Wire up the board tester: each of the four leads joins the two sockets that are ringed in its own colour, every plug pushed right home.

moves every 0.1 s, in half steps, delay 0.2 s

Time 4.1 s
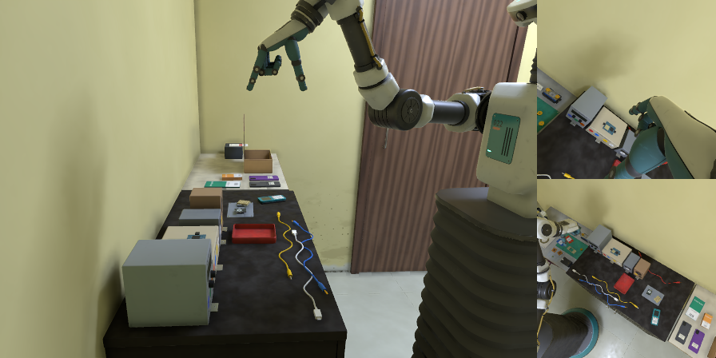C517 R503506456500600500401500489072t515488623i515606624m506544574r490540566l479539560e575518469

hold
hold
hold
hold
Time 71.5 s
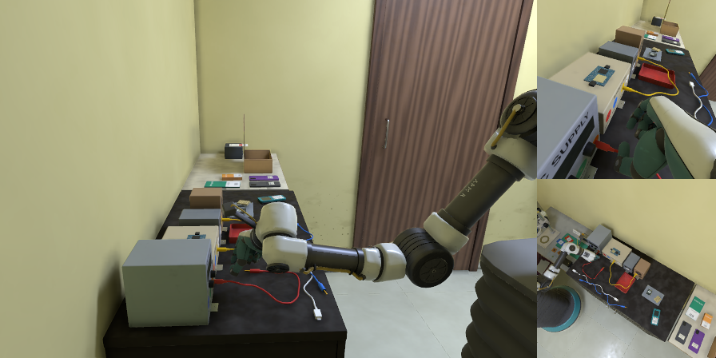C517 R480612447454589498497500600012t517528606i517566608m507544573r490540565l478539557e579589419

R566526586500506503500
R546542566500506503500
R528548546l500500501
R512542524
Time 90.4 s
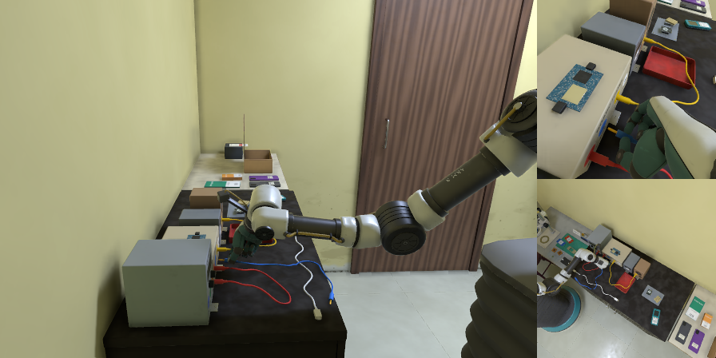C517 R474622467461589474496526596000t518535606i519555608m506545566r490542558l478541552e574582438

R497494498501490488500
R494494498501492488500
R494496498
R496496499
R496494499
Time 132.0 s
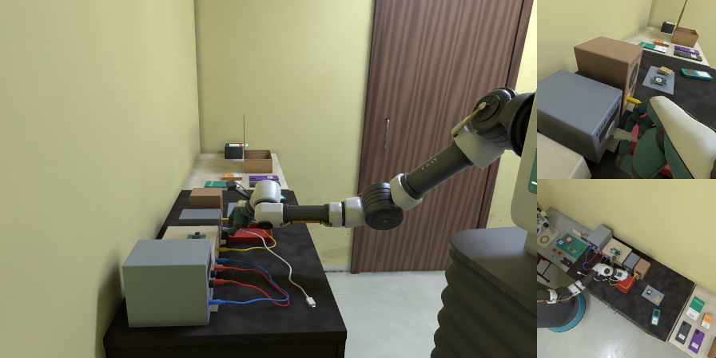C517 R468622515451587496488498599004t517532606i520557608m506545563r490543556l478542551e573580465

hold
hold
hold
R504496498
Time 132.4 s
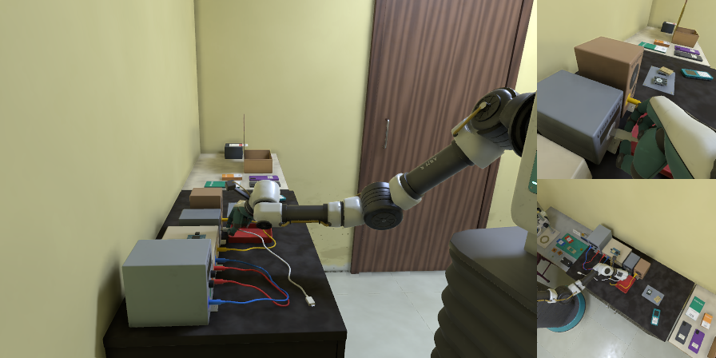C517 R468622515452587496488498599004t516532606i520557608m506545563r490543556l478542551e572579465

R507496498
R511496498
R511496498
R511496498
R508494499
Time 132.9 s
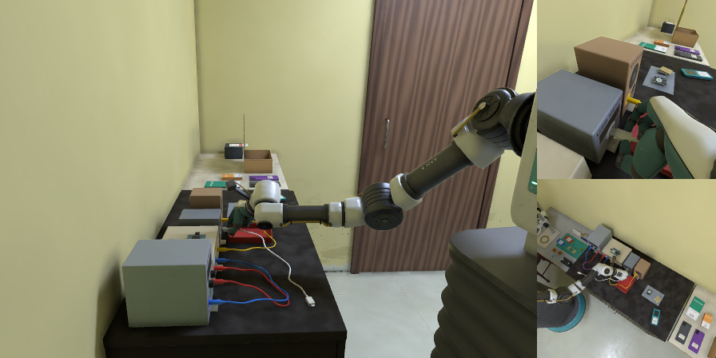C517 R469622515451587496487498599004t517532606i520557608m506545563r490543556l478542551e573580466

R508496499
R504496498
hold
hold
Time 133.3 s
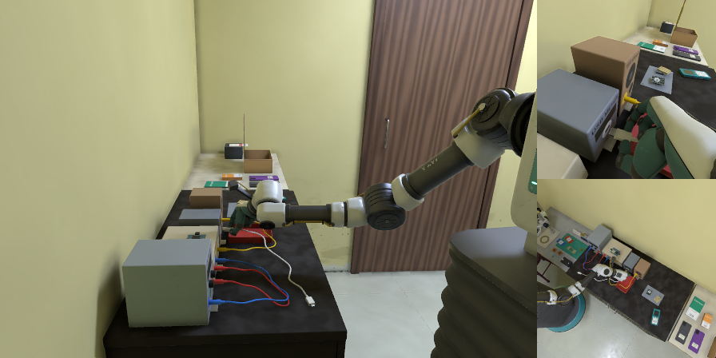C517 R470622515451587496488498599004t517532606i520557608m506545563r490543556l478542551e574580467

hold
R500494497495510496500
R498494496490520493500
R496492495492518494500
R497496498
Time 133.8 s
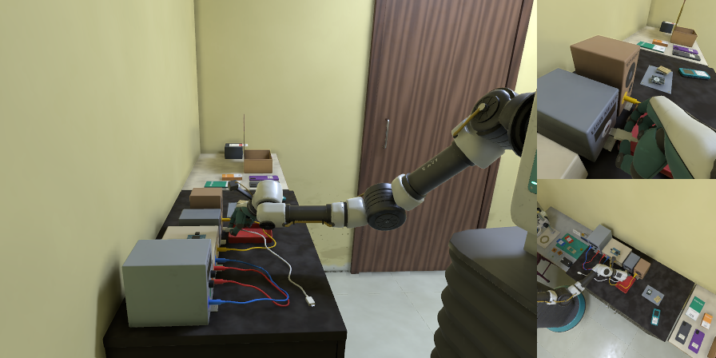C517 R470623515452588496489499599004t517532606i520557608m506545563r490543556l478542551e574580466

R496496499
R496496499
R497494498500500500500
R498494496t502502499i501492495
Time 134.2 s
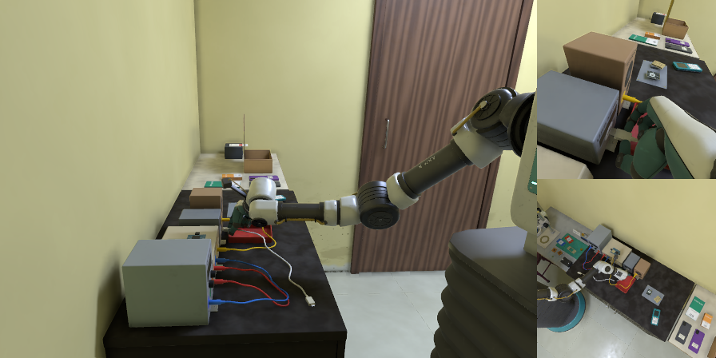C517 R469622515454589496497503600004t517532606i520557608m506545563r490543556l478542551e569578464

hold
R500496497
hold
hold
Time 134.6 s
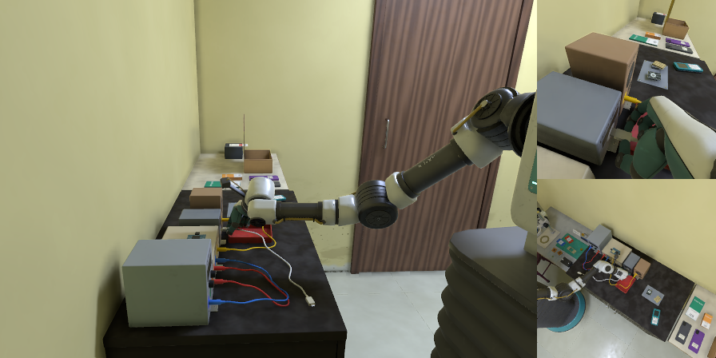C517 R468622515454589496497503600004t518532607i520557608m506545563r490543556l478542551e568577463

hold
Rt501507496i501487492m500500501r500499501
Rt502513492i503482487
R498496499t502514492i503481486
R497496498t502517491i503479485r500501500
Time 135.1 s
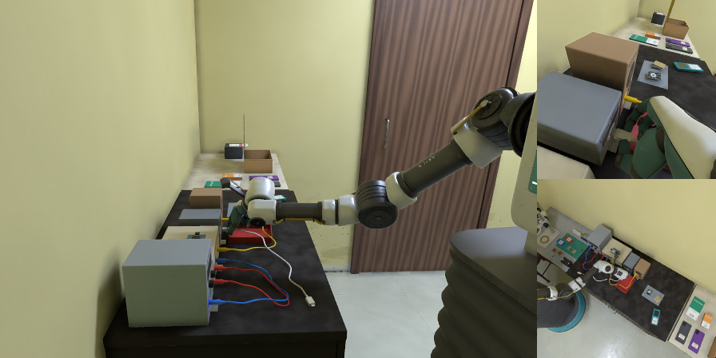C517 R468622515454589496497503600004t518532607i520557608m506545563r490543556l478542551e568577463

R494494498500502500500m500500499r500501499
R491494498500504503500
R487494498
R485494497500502503500
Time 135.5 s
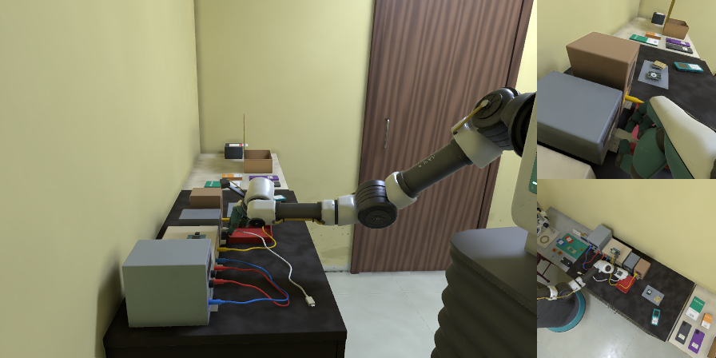C517 R468622515454589497498503600004t517532607i518557608m506545563r490543556l478542551e567577463

R485494497499502502500
R484492495500504503500
R484494495500504503500
R484492495
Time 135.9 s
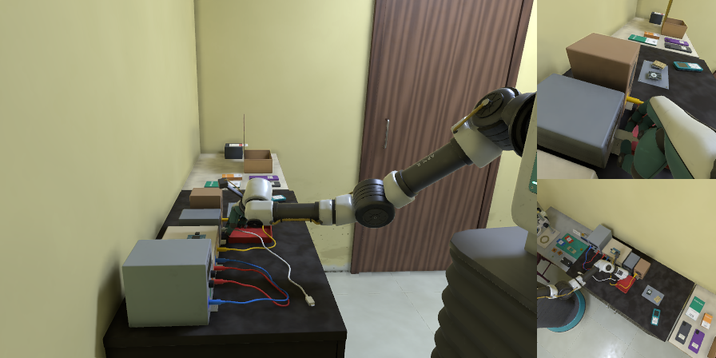C517 R467623515453588497500503600003t515533607i518557608m506545563r490543556l478542551e565576461

R481492496500502503500
R479492495500502503500
R481494496
hold
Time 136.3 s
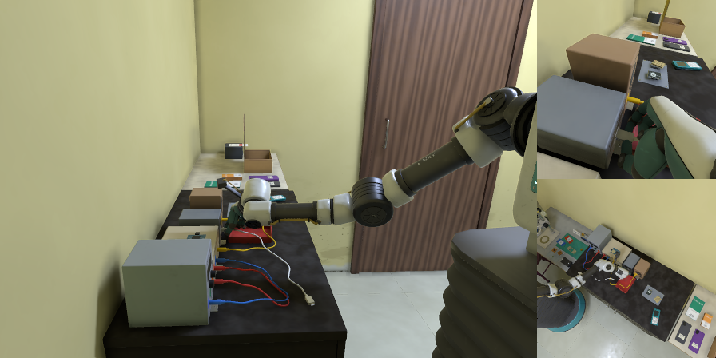C517 R466623515453588498502503600003t514533607i518557608m506545563r490543556l478542551e563575460

Rt506517491i504481487
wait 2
R486490495500502503500
R485490494500504503500
R482490494499504502500
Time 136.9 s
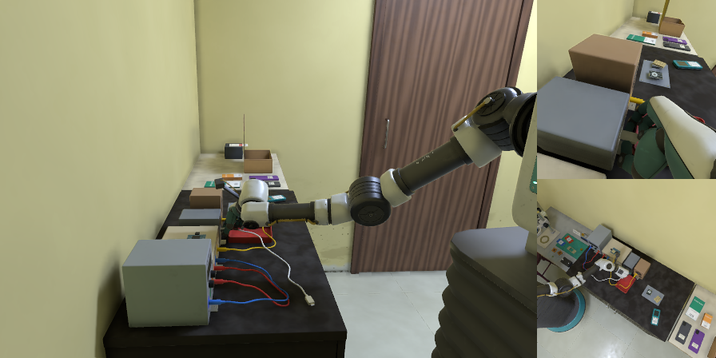C517 R464623515452588499503503600002t515533607i519556607m506545563r490543556l478542551e561574459

R482490494500504500500
hold
hold
hold
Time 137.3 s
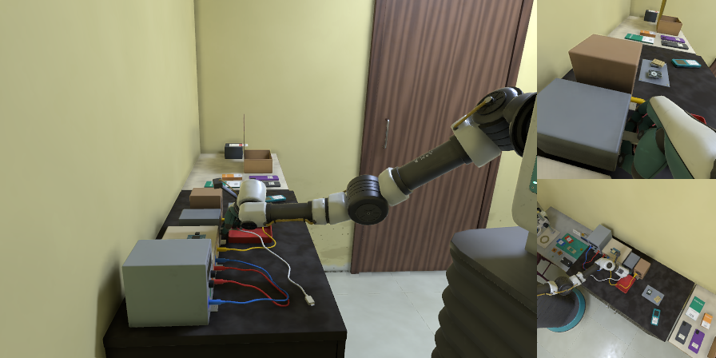C517 R463623515452588500506503600002t515533607i519556607m506545563r490543556l478542551e559572458

R495490496t504509496i502490495
R501490496t500501500i500499500
R502492497t500498500i500502500
R504492498t499496500i499503499
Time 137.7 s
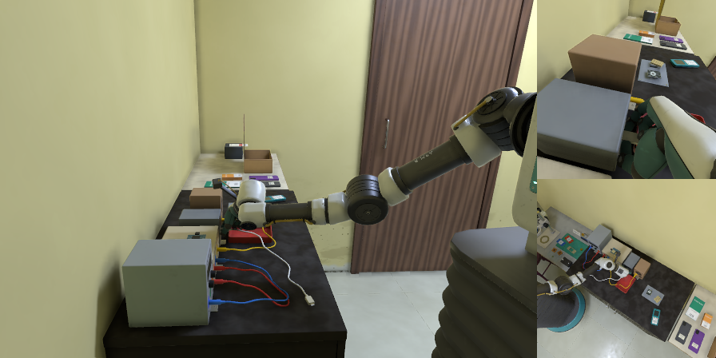C517 R464623514452588501506503600003t515533607i520556608m506545563r490543556l478542551e559572458

R507494498t500493498i498509499m500499503r500499502l500499501
R508490499t501492499i498510499m500499506r500497503l500500503
R517476497500498500500t502497500i498507500r500499505l500499503
R526462495499492502500t502501500i499502500m500500506r500499503l501497504
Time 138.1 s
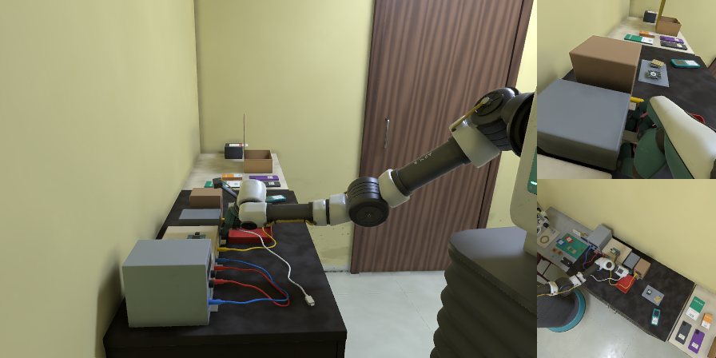C517 R463622514452588500506503600010t515528607i519562607m506545563r490543556l478541551e561574459

R539454481499478502500m500500505r500500502l501498505
R543452465497462500500m500499505r500500502
R545456449500450497500r500500502
R545462436501442496500r500500502l500500502
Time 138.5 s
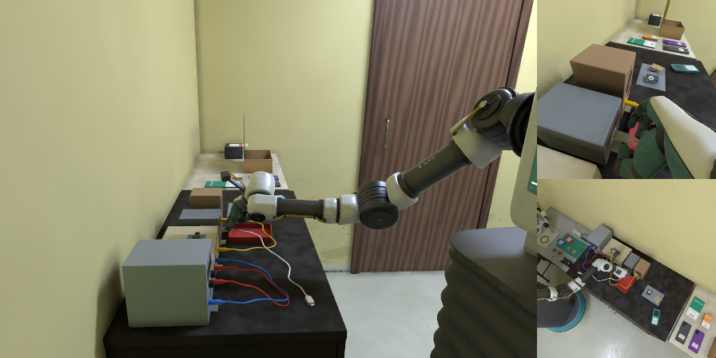C517 R469616512451587496497503600015t517526606i517568607m506544572r490541561l479539557e569578464

R546472424501438496500r500500502
R545478419501436496500r500500502
R545486416502436494500r500500502
R546490414502436494500
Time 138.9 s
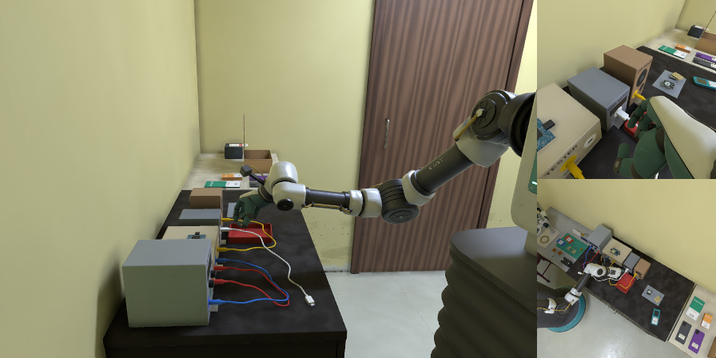C517 R478610499459588479460503592014t517527606i517568607m506543574r490541564l478539560e586580476

R548494414501438496500r500499501
R552498412501440496500
R555502412501440496500
R557506413501440496500
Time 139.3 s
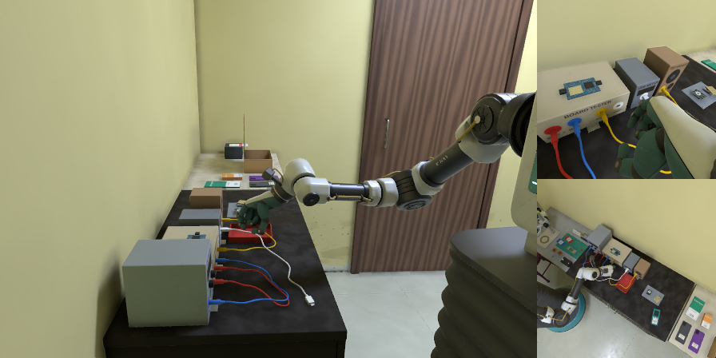C517 R488609482474590466426504567014t517527606i517568607m506543574r490540566l478539560e598575487

R560510412500440497500
R563514415498440499500
R568518418497442500500
R571522421496442502500
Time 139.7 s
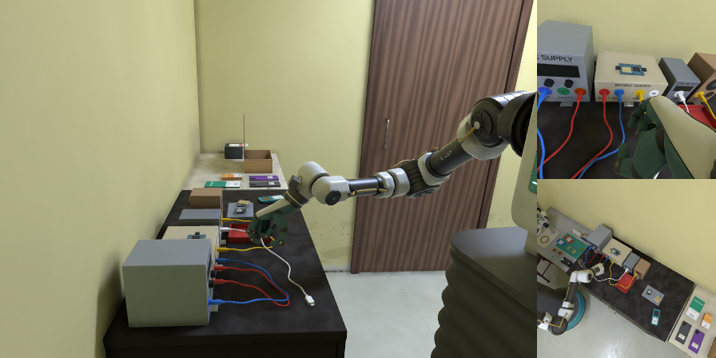C517 R500610465491591459406506533014t517527606i517568607m506543574r490540566l478539560e606569494

R569528429493446502500
R566530437492450504500
R557532450492458504500
R546532462494466505500
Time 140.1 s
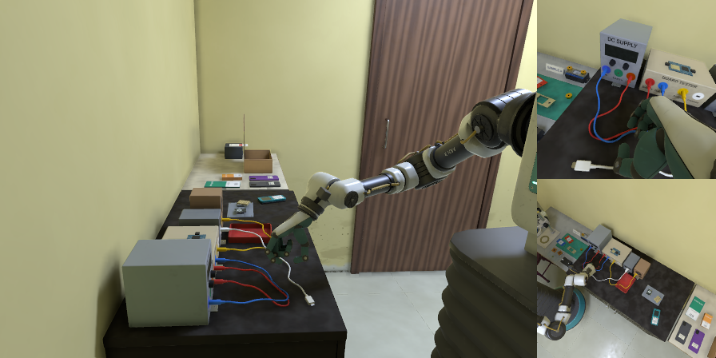C517 R514615450506590456400505496014t517527606i517568607m506543574r490540566l478539560e611564498

R532530477492478504500
R519524487493488502500
R508514493496494502500
hold
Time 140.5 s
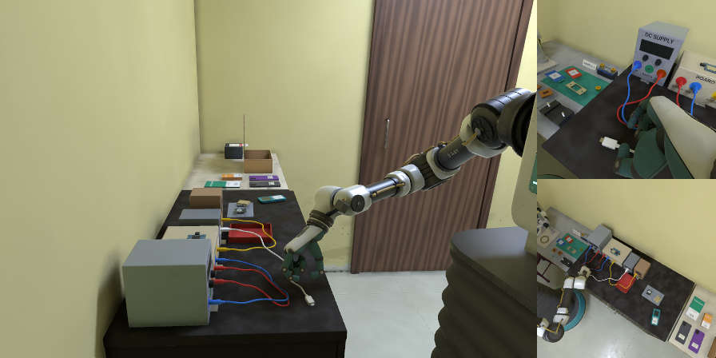C517 R522621444512588455403501476014t517527606i517568607m506543574r490540566l478539560e615565498

hold
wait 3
R498500499
hold
hold
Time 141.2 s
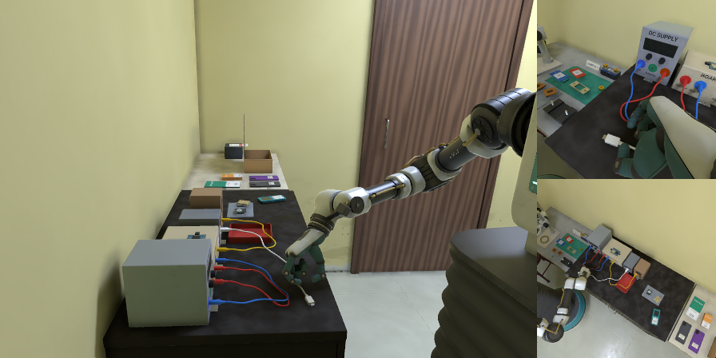C517 R523623443513588453404500474014t517527606i517568607m506543574r490540566l478539560e616566497

hold
R500502490
R503508482500502500500
R505520476
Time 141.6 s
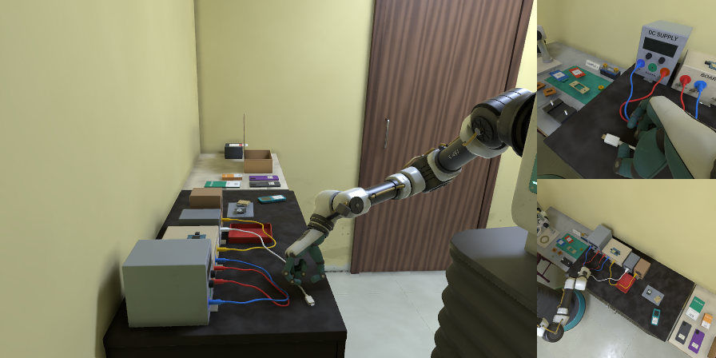C517 R523623443513588453404500474014t517527606i517568607m506543574r490540566l478539560e616566497

R505528476
R504532481
R503528490
R501520496
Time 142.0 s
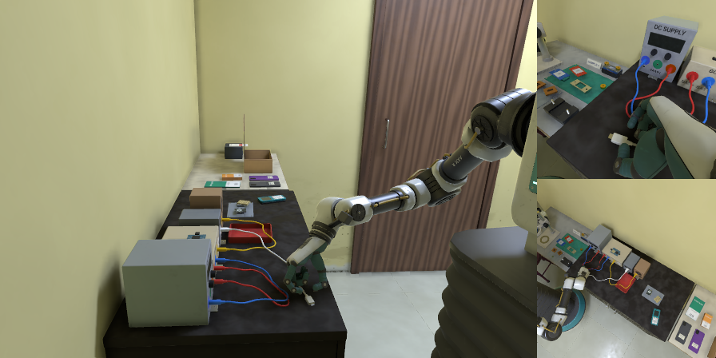C517 R524628439512587453403500474014t517527606i517568607m506543574r490540566l478539560e618574491

R500512497
R500506497
hold
hold
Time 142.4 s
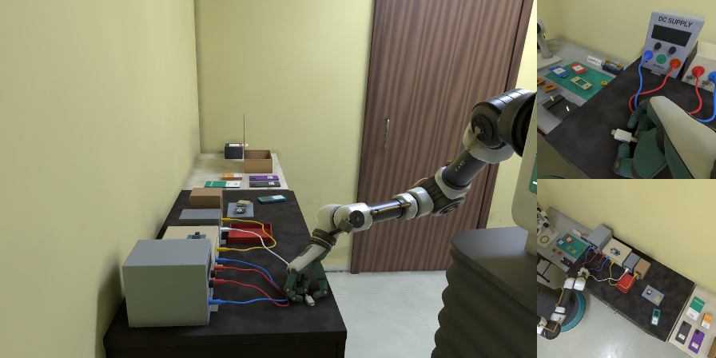C517 R524632439512587453403500474014t517527606i517568607m506543574r490540566l478539560e619578486

R500500497
Rt500499501
Rt500504501i500496501
hold
Ri500495500
Rt500502500i501495500
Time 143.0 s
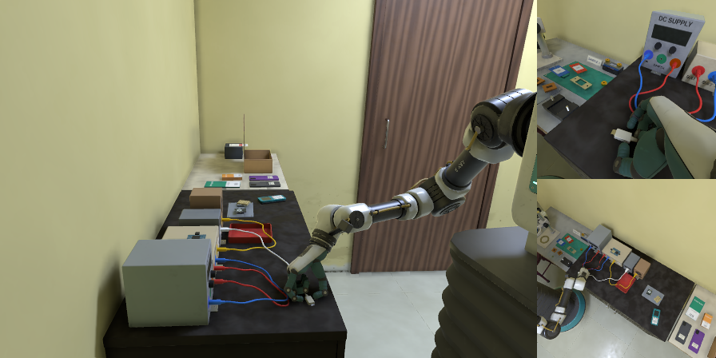C517 R524632439512587453403500474013t517527606i517567608m506543574r490540566l478539560e619579486

Rt500502500i501495500
Rt500498500i501495500
Rt499496500i500495500
Ri500495500
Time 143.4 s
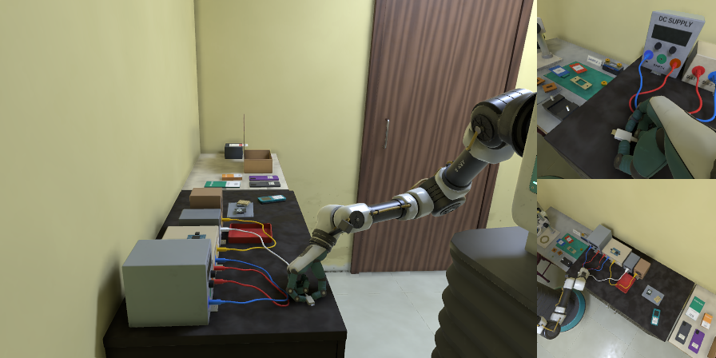C517 R524632438512587453403500474006t518531606i518560608m506543574r490540566l478539560e619579486

Ri500495500
Ri501495500
Rt500502500i500499499
Rt500505499i500498498m500500498r500501498l501500498
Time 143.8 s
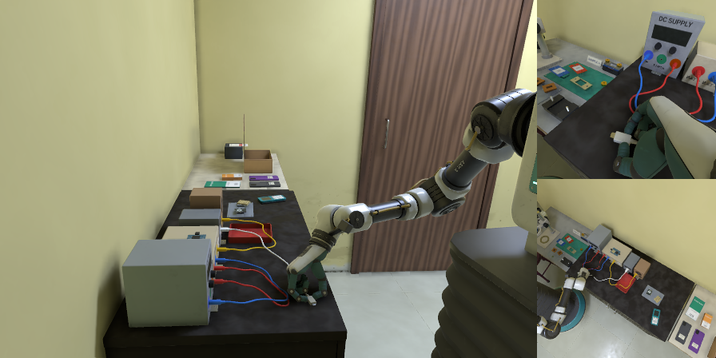C517 R524632438512587453403499474007t517528606i519555608m506543574r490540566l478539560e619579486

Rt501507498i501495496m500500497r500500497
Rm500500497r500500497l501500497
Rt500504497m500500497r500500497
R500502497m500500497r500500497l501500497
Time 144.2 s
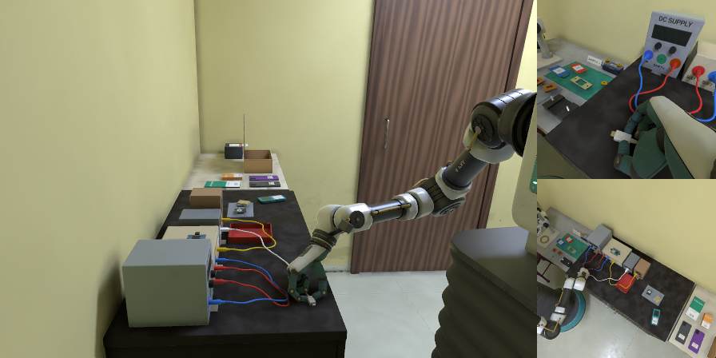C517 R524632439512587453403500474004t519531607i518557608m506543572r490540564l479539558e619579486

Rm500500497r500500497
hold
Rt498503497m500500497r500500497l500500498
hold
Rm500500497r499501498l500501498
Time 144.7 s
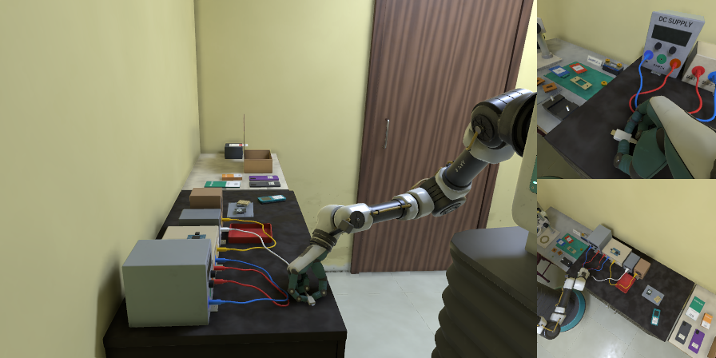C517 R524632438512588453403499474004t519531606i519557608m507543568r491540560l480539555e619579486

R500500497
R498490499
R497476500m500501499r500501499l500501499
R492456507500502500500t499502498i501493496m500501499
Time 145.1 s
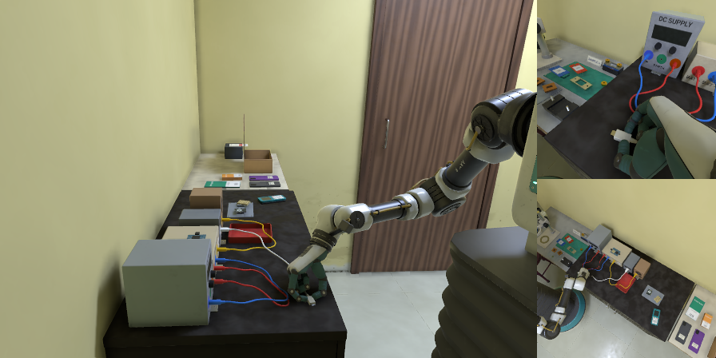C517 R524632438512587453403499474004t519531606i519557608m507543564r490541558l479540552e619579486

R489440519500506500500t499500499i501495498m500501499r500501499l500501499
R481432533501522498500t499499499i501496498m500501500r500501500l500501500
R475432544501538498500m500500501r500501501l500500501
R471442546503548500500t500501499i501496498m500500502
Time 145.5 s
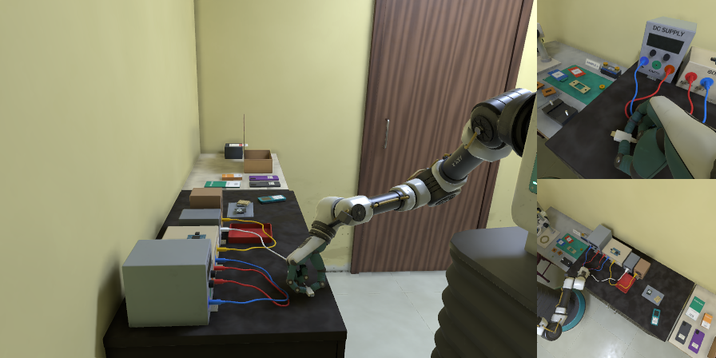C517 R524627440512588453403500475004t518531606i518557608m507544563r490541557l479541552e618571493

R472454544502550501500t500503499i501495498m500500501
R470464545500552500500i501495497r500500499
R468470546500554500500t500504498i501494496m500500499r500501499l500501499
R466476549500556500500i501493496m500500498
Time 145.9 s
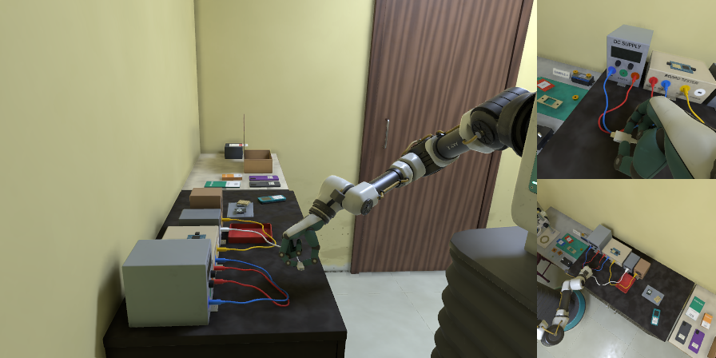C517 R518614450498588453400500505005t517530606i519556608m507545565r490542558l478541552e615554504

R465482551502556501500i501492495
R463488550503556500500r499500499
R463494550503556500500
R463500547501556498500
